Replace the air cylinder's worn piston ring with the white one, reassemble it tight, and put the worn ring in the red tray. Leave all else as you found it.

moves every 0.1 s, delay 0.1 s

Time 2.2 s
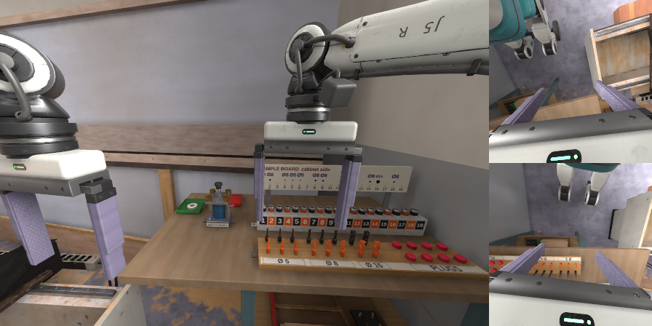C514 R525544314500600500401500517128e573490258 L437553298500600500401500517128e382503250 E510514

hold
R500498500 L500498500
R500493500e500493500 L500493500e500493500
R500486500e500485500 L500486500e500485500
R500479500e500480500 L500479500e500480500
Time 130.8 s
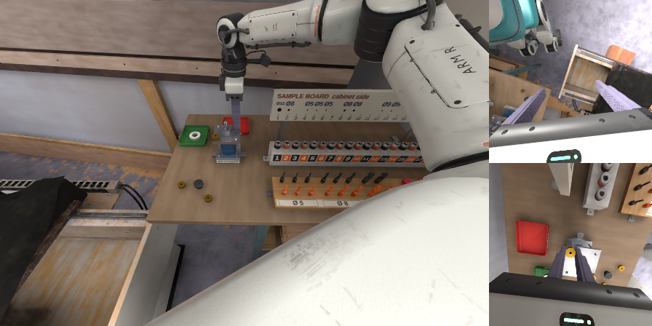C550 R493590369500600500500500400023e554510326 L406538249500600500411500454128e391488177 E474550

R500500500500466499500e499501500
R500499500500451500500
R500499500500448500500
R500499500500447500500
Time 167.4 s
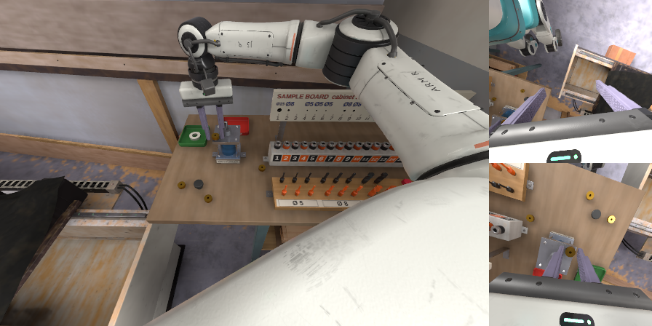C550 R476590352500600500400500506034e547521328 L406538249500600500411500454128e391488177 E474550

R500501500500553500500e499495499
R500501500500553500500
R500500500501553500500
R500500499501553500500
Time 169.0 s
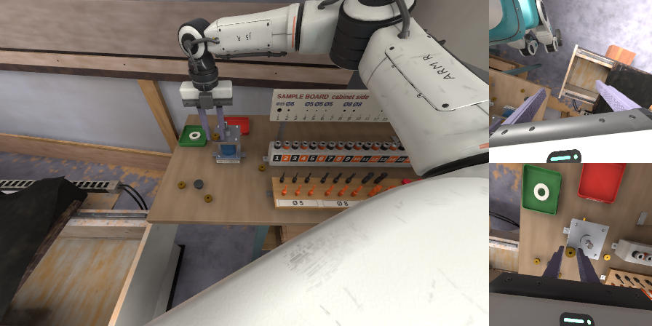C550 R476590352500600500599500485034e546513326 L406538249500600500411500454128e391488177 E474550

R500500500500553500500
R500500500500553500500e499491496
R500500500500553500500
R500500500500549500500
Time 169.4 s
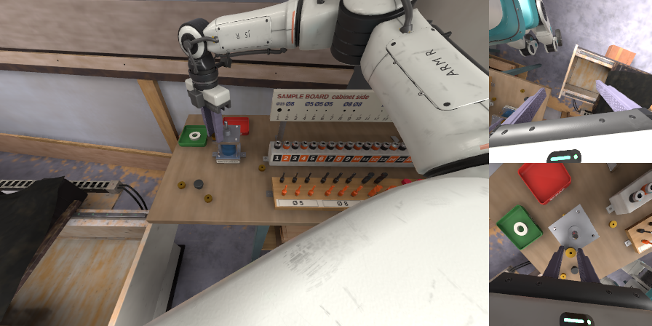C550 R476590352500600500558500419034e545510324 L406538249500600500411500454128e391488177 E474550

R500500500500531500500
R500500500
hold
R500500500500500500500
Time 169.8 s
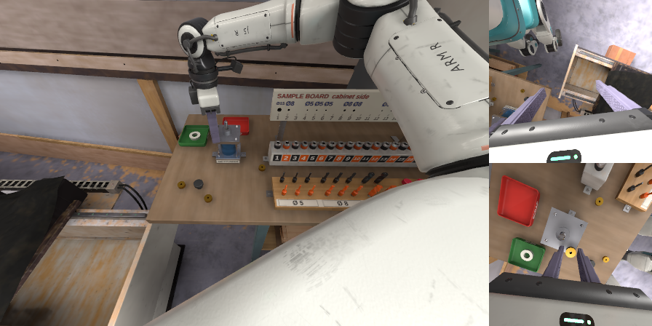C550 R476590352500600500524500403034e544509324 L406538249500600500411500454128e391488177 E474550

hold
hold
R500500500500500500466
hold
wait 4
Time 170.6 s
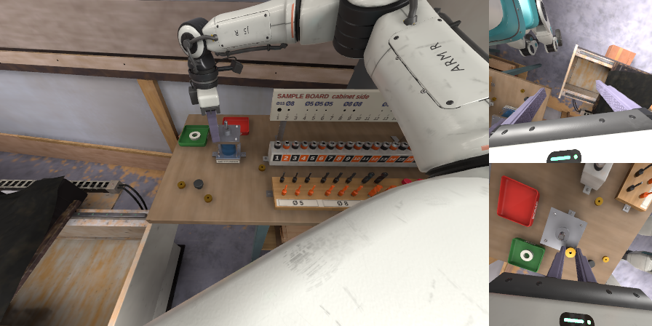C550 R476590352500600500524500403024e544509324 L406538249500600500411500454128e391488177 E474550

R500500500500496500500
R500500500500477500500
R500500500500458500500
R500500500500449500500
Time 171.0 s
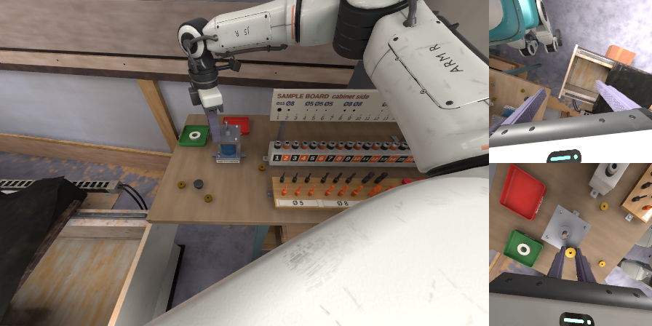C550 R476590352500600500554500416024e545510325 L406538249500600500411500454128e391488177 E474550

R500500500500447500500
R500500500500447500500
R500500501500447500500
R500499501500447500500e501503501
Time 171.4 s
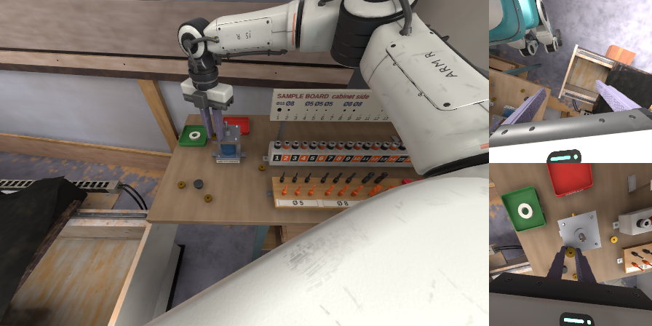C550 R476590352500600500598500480024e546513326 L406538249500600500411500454128e391488177 E474550

R500499501500446500500
R500499501500446500500
R500499501500447500500
R499499501500447500500
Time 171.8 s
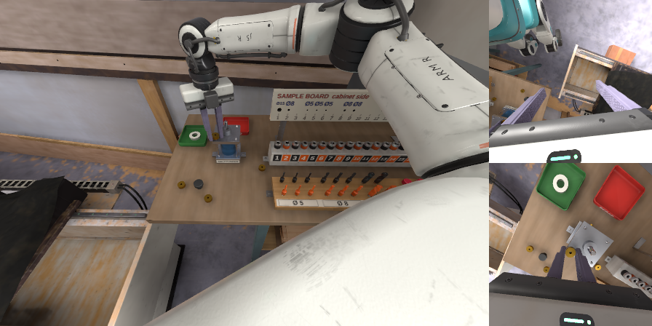C550 R476590352500600500582500557024e547515326 L406538249500600500411500454128e391488177 E474550

R499499501500447500500
R499499500500447500500
R499499500500447500500
R499499500500447500500e500501500
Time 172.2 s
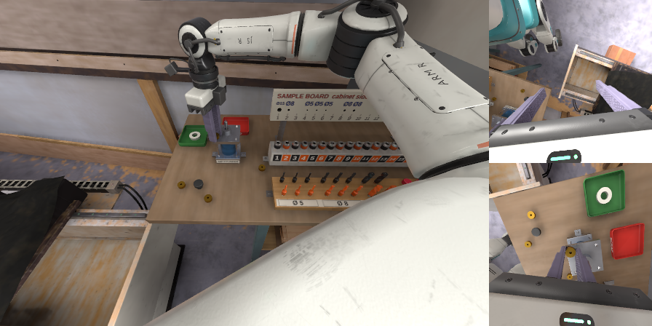C550 R476590352500600500516500599024e547518327 L406538249500600500411500454128e391488177 E474550

R499499500500447500500
R499498500500446500500
R499498500500446500500
R499498500500447500500
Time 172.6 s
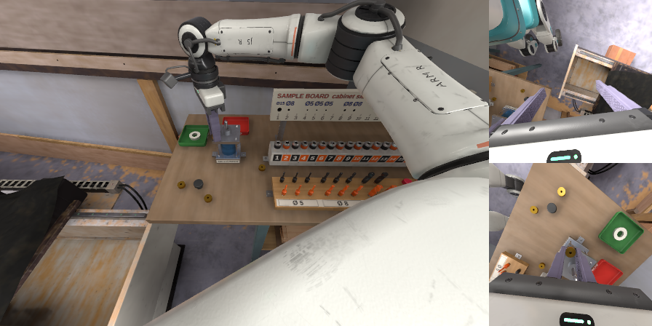C550 R476590352500600500439500580024e547519327 L406538249500600500411500454128e391488177 E474550

R499498500500447500500
R499498500500447500500
R499498500500447500500
R499498499500446500500e499499500
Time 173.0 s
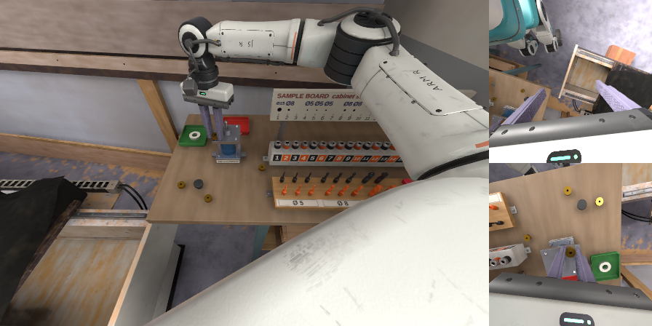C550 R476590352500600500401500512024e548521328 L406538249500600500411500454128e391488177 E474550

R500498499500446499500
R500500500500447499500
R500501500499451499500
R500500500500469500500
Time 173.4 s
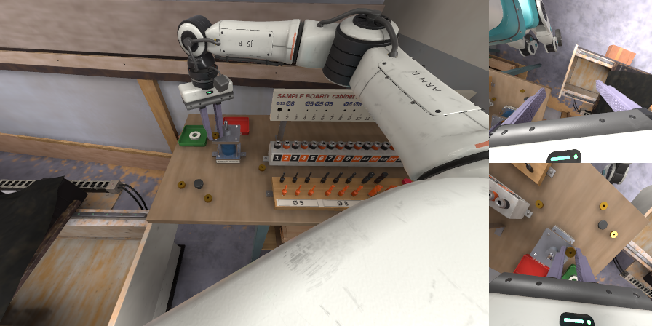C550 R476589352500600500421500438024e547522328 L406538249500600500411500454128e391488177 E474550

R500500500500489500500
hold
R500500500500500500500
hold
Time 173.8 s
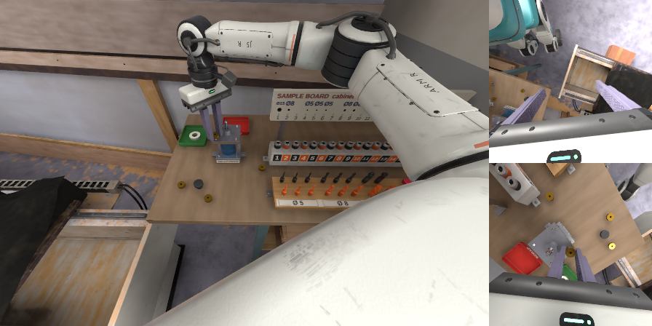C550 R476589352500600500428500431024e547522328 L406538249500600500411500454128e391488177 E474550

R501499500
R501495500
R500488500
R500479500
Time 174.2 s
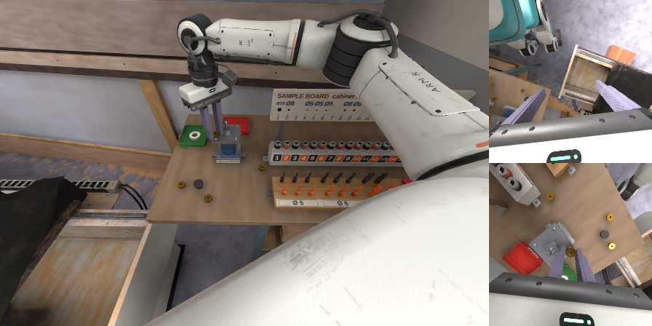C550 R476587352500600500428500431024e547521328 L406538249500600500411500454128e391488177 E474550

R499474499500501500500
R497481495500508500500
R495494490500517500500
R491509482500530500500
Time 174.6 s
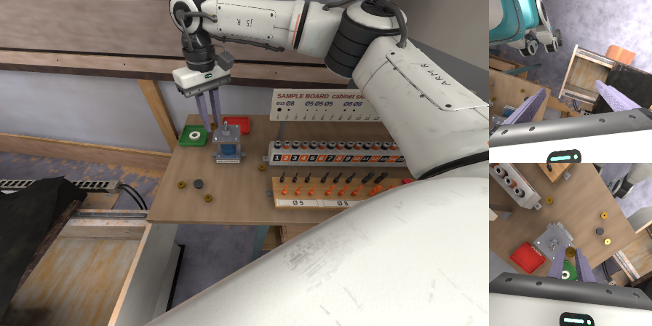C550 R475579350500600500420500441024e546517327 L406538249500600500411500454128e391488177 E474550

R487520475500542500500e493502500
R485525470500549500500e492501499
R484525469499552501500
R484526469499552501500
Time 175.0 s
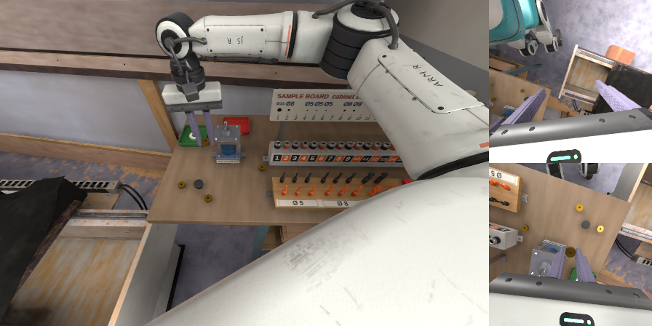C550 R469589337500600500400500506024e543518326 L406538249500600500411500454128e391488177 E474550

R484526470500552500500
R484525470500552500500
R485525469500552501500
R485526470500552501500
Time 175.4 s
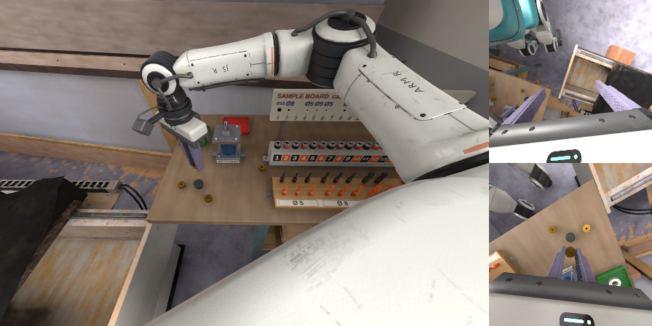C550 R462601324500600500434500575024e536521325 L406538249500600500411500454128e391488177 E474550

R485525470500552500500e479504494
R485524471500551500500
R486523473500547501500
R490520480500535501500
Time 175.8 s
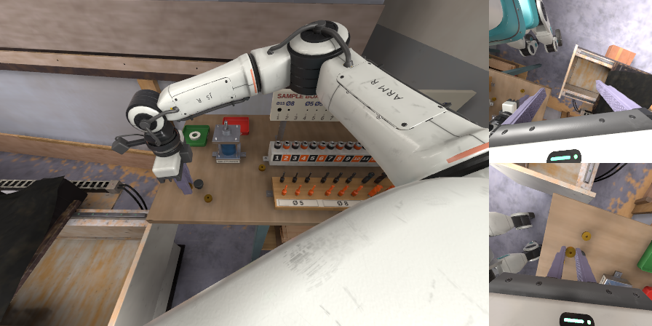C550 R456611311501600500503500600024e527524323 L406538249500600500411500454128e391488177 E474550

R493516488500522501500
R497514495500511500500
R499513498
R500511500
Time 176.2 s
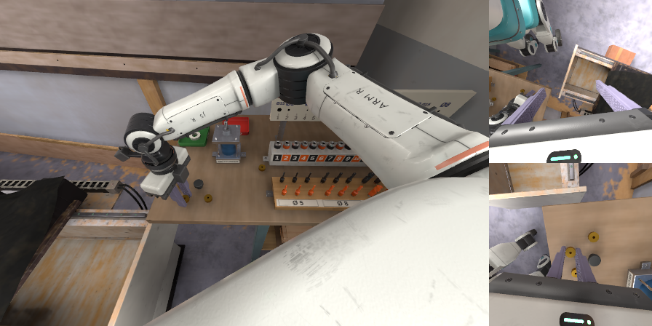C550 R454618308500600500523500597024e524527321 L406538249500600500411500454128e391488177 E474550

R500508500
R500504500
hold
hold
R500502500500500500514
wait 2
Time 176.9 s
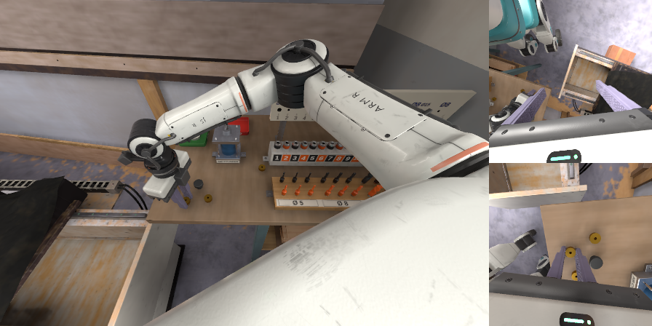C550 R454620308500600500523500597024e524528321 L406538249500600500411500454128e391488177 E474550

hold
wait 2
R500499500
hold
hold
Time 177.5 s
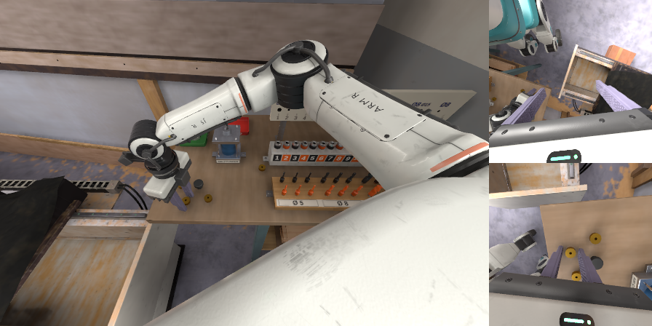C550 R454620308500600500523500597038e524528321 L406538249500600500411500454128e391488177 E474550

hold
R500494500
R500487500
R500477500
R500469500
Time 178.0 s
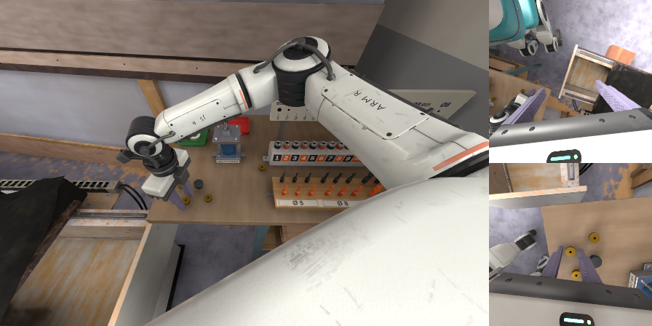C550 R454616308500600500523500597038e525525321 L406538249500600500411500454128e391488177 E474550

R500465500
R501466501500501500540
R504471506500505500540
R508477514500510500540
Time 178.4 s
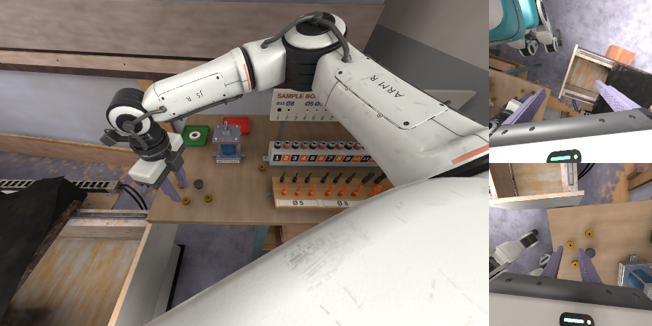C550 R454602308500600500525500597038e528518322 L406538249500600500411500454128e391488177 E474550

R515479526500518500540
R522478536500527500540e525485505
R525476541500531500540
R525475542500531500525
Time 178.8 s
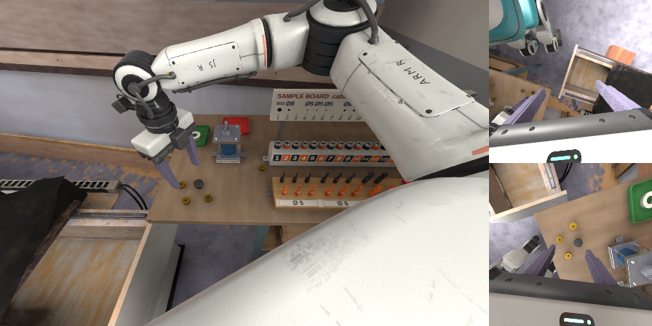C550 R462592321500600500554500584095e538512324 L406538249500600500411500454128e391488177 E474550

R526476543500531499500
R526476543500532499500
R525475543500532500500
R525476542500531500500
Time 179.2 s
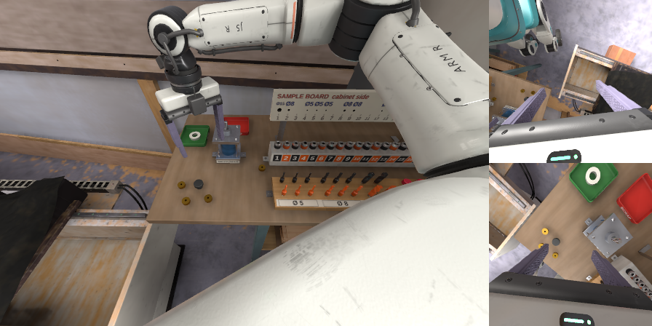C550 R473581340500600500587500549110e547509324 L406538249500600500411500454128e391488177 E474550

R525477541500530500500
R523479538500528499500
R517490529501521499500
R510504517501513500500
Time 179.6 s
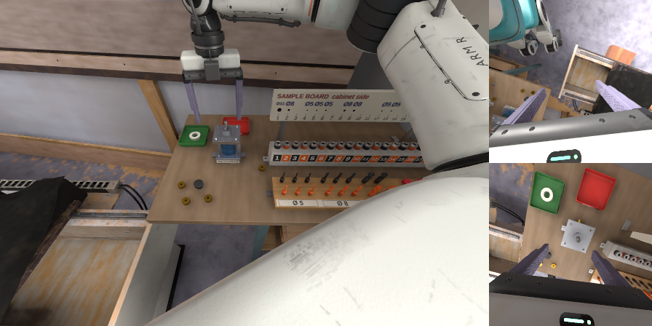C550 R483571357500600499600500507110e550507324 L406538249500600500411500454128e391488177 E474550

R504521508
R501533503
R500537500500500499500
R500534500e500512503
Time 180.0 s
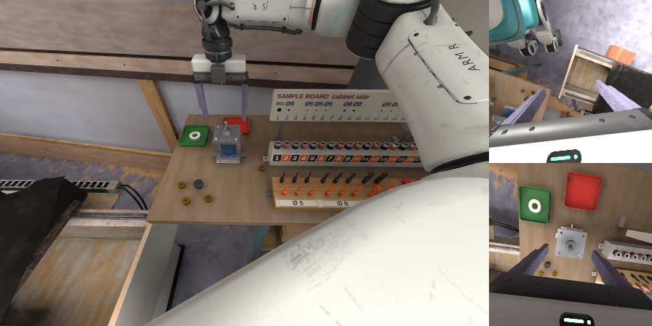C550 R485582360500600500600500500110e551512326 L406538249500600500411500454128e391488177 E474550

R500528500e500509502
R500521500e502507501
R500513500
R500508500500500500460
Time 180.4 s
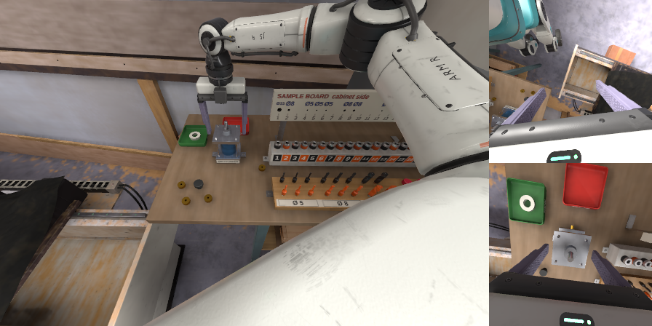C550 R485593360501600500600499499110e551515327 L406538249500600500411500454128e391488177 E474550

R500504499500500500460
R500501500500500500460
hold
R500500500500500500460
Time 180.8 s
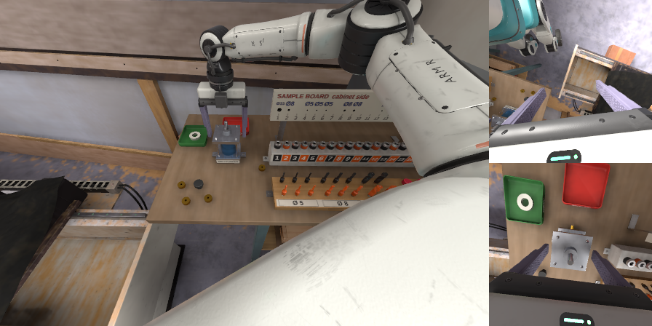C550 R485594360501600500600499499095e551516327 L406538249500600500411500454128e391488177 E474550

R500500499500500500490
R500500500500500500490
R500500500500500500490
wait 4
R500496500
R500492500
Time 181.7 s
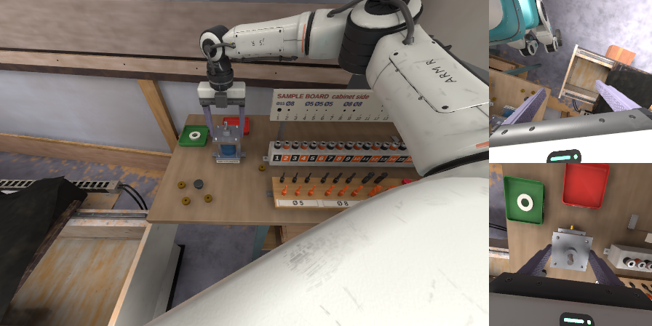C550 R485594360501600500600499499091e551516327 L406538249500600500411500454128e391488177 E474550

R499484500
R499478500
R500475500
R500475500
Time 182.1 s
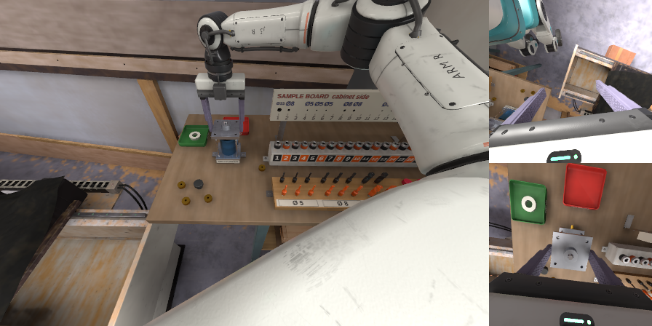C550 R485586360500600500600500499091e551512326 L406538249500600500411500454128e391488177 E474550

R500475500
R500475500
R500477499
R500478499
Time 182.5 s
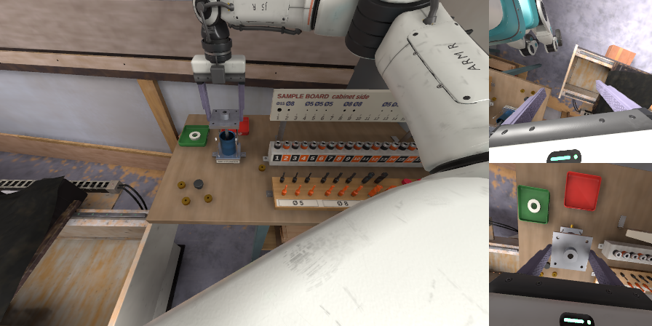C550 R485575360500600500600500499091e551508325 L406538249500600500411500454128e391488177 E474550

R500484500
R500490500
R499495500
hold
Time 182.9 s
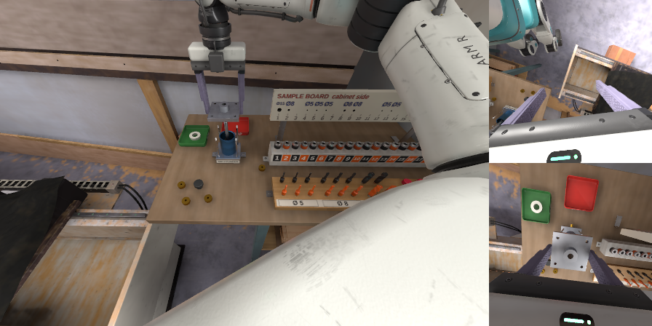C550 R485571360501600500600499499091e550506324 L406538249500600500411500454128e391488177 E474550

R500499500
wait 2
R494499497
R485499494
R471498491
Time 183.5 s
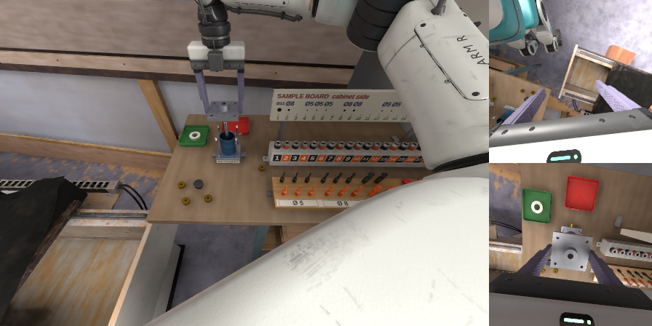C550 R483571359500600500600500499091e547506324 L406538249500600500411500454128e391488177 E474550

R461497487
R456497485
R455499485
R456505486501500501500
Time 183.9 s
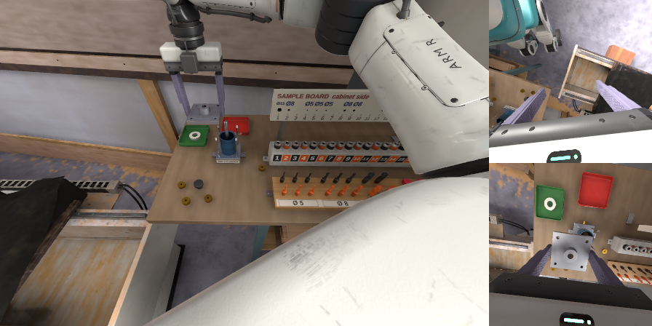C550 R466570354501600499600499499091e530508319 L406538249500600500411500454128e391488177 E474550

R460514487
R470527490
R481538494
R492545498
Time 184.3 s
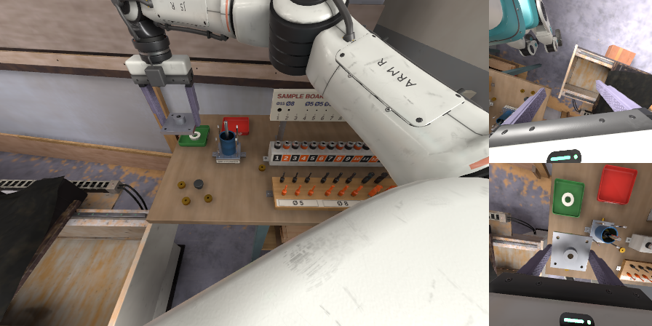C550 R451579348501600500600500499091e518515316 L406538249500600500411500454128e391488177 E474550

R498547500
R501547501
R501546500
R500545500
